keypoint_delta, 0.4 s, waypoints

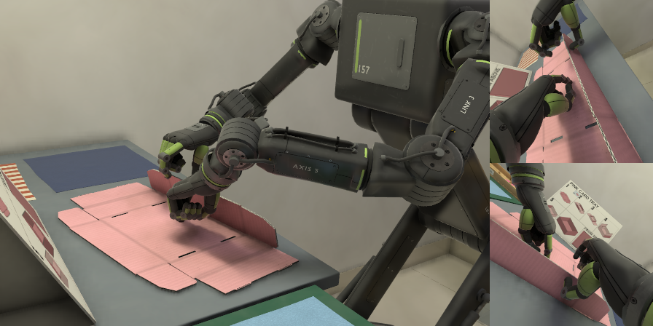R -124 378 1031, -31 88 -35, -59 -47 -66, 27, tips 16 17 106, 16 76 108, 6 44 74, -10 40 66, -21 39 60. L -71 429 922, -2 100 2, 73 3 -68, 0, tips 33 -78 94, 29 -110 121, 5 -40 64, -10 -37 58, -22 -38 55. Base. Camera 438, 1 31 95, 100 -3 0

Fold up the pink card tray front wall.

R516505515498498498503502504t500500499i500499499m500500500r499500500l500501500 L500506502505499496505500496t500499501i500505502m500500500r500500500l501500500 B500500500
